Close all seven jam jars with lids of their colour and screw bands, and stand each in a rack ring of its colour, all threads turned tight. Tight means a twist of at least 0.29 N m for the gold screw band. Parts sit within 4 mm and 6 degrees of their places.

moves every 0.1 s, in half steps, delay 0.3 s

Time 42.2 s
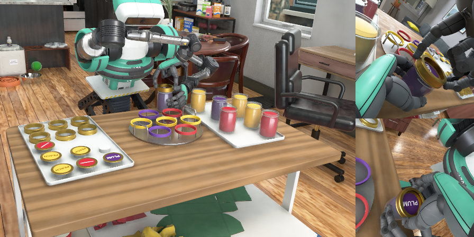C522 R491619630500600502403499525065t515506624i523587626m506586625r490543556l478542551e440563604 L490633631414523454453501588059t515489624i521415626m504414625r488415622l472419609e549627754

R498500499501618498500e424516456
R499500502501622498500e404546442
R498500499501624498500
R498500499503626499500
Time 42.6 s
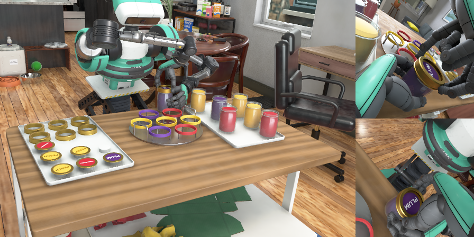C522 R492620630500600502432499574065t515506624i523587626m506586625r490543556l478542551e433563600 L490633631414523454453501588059t515489624i521415626m504414625r488415622l472419609e549627754

R498498499501626498500e383486490
R498498499501624498500
R500498500499622497500e400458519
R500500500501614498500
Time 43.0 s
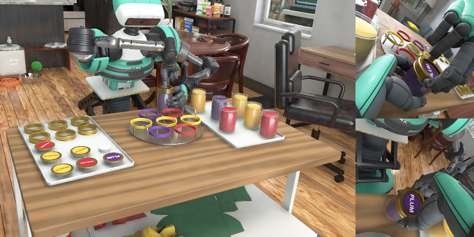C522 R491620630501600502512498599065t515506624i523586626m506586625r490543556l478542551e413569591 L490633631414523454453501588059t515489624i521415626m504414625r488415622l472419609e549628754

R500498500501606498500e442424546
R500498500501594498500
R500498500498580499500
R500498500500570500500e503416566
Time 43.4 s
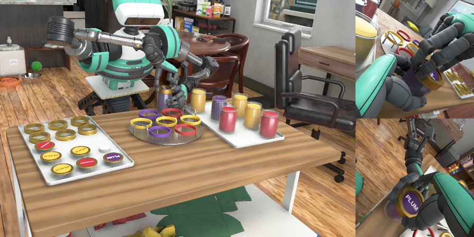C522 R491621630503600501581498559065t516506624i523587626m506586625r490543556l478542551e393562594 L490633631414523454453501588059t515489624i521415626m504414625r488415622l472419609e549627754

R500498500500566500500e510444547
R500498500502570501500t500516500e515472524
R500498500500578500500e529488507 L500500500
R501498498500584500500e544496495
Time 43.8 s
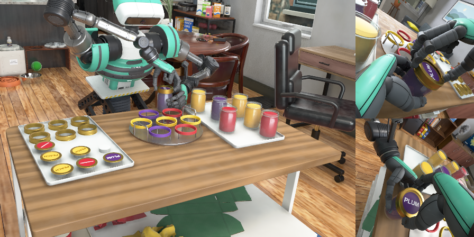C522 R491621630503600499600497508065t516506624i523587626m506586625r490543556l478542551e390545606 L490633632414522454453501588059t515489624i521415626m504414625r488415622l472419609e549627754

R503498499500596500500t500516499e569506485
R503500499501610498500e599520478
R503498499501622498500e623530481
R502498501501624498500
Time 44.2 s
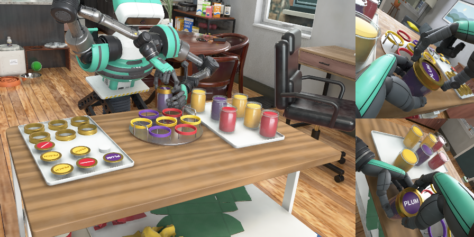C522 R491621630501600499589498455065t516506625i524587626m506586625r490543556l478542551e395541609 L490633631414523454453501588059t515489624i521415626m504414625r488415622l472419609e549627754

R502498501500626500500
R501498503500624500500
R501498503502610501500e581498544
R500498500502590501500t502516499i500494499m500493499
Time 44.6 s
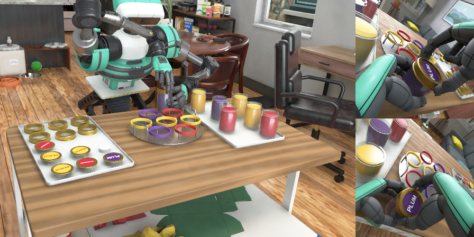C522 R491621630501600499527499404065t514506625i523586626m506586625r490543556l478542551e417545606 L490633631414523454453501588059t515489624i521415626m504414625r488415622l472419609e549627754

R498500499502558501500t501507500i500497500m500497500
R498502499t500499500i500500501m500499500
Rt500498500i500501500m500501500
Rt501498500i500501500m500501500
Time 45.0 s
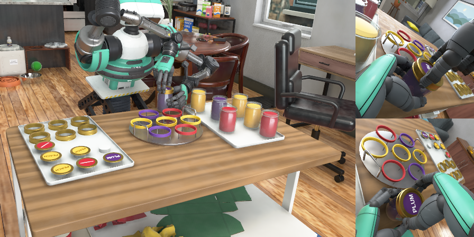C522 R492621630500600499459499409065t513506624i524586625m506586625r490543556l478542551e433544615 L490633632414522454453501588059t515489624i521415626m504414625r488415622l472419609e549627754

R502500501501486498500t501498500i500502500m500502500
R502500501500464500500t501496500i500504500m500504500
R499500502500432500500i500505500m500507500r500498503l501498504e460494481
R498500499500402500500t501498500r500497504l500499503
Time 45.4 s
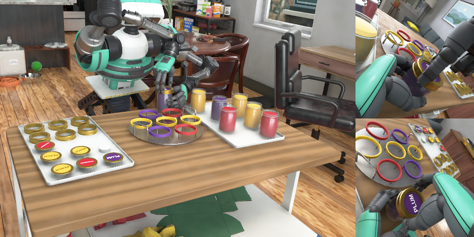C522 R491622630500600499454499411069t513504624i524588626m506588625r490543556l478542551e435545615 L490633631414523454453501588059t515489624i521415626m504414625r488415622l472419609e549627754

R498500499500384500500t501499500m500502500r500498506l501498506e411506453
R498500499500380500500
R499500502500380500500l500500502e389536444
R499500502500380500500r500500502l500500502
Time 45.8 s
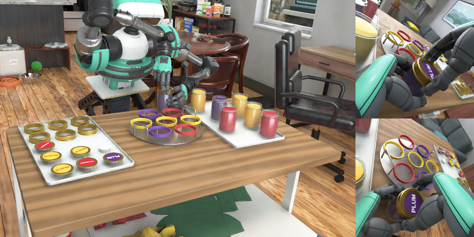C522 R492622630500600499505499400078t514500624i524593626m506595625r490541559l478541554e428544611 L490633632414523454453501588059t515489624i521415626m504414625r488415622l472419609e549627754

R499500502498382499500r500500502e386564451
R497498501500386500500r500500502
R500498500500392500500r500500502l501500501
R501500498501400498500l501500501e447562478
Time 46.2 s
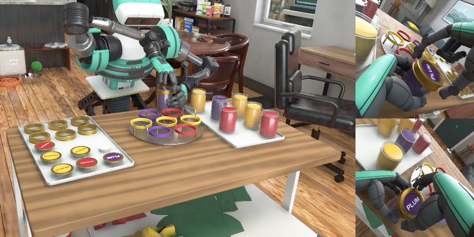C522 R492622630501600499578499437079t514500624i524593626m506594625r490540563l478540557e407551600 L490633631414523454453501588059t515489624i521415626m504414625r488415622l472419609e549627754

R501500498501406498500
R500500500503406499500e497576475
R502500501502402501500e523598467
R501502498502396501500
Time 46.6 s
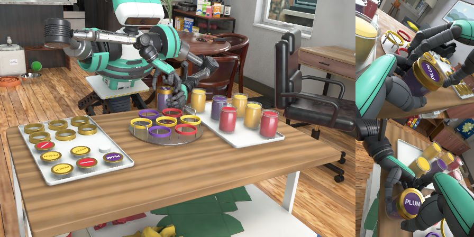C522 R491622630502600499600498506079t514500624i524593626m506594626r490540566l479539559e391564594 L490633631414523454453501588059t515489624i521415626m504414625r488415622l472419609e549627754

R501500498500386500500
R500500500500380500500
R501500503500378500500
R501500503500378500500e613518508
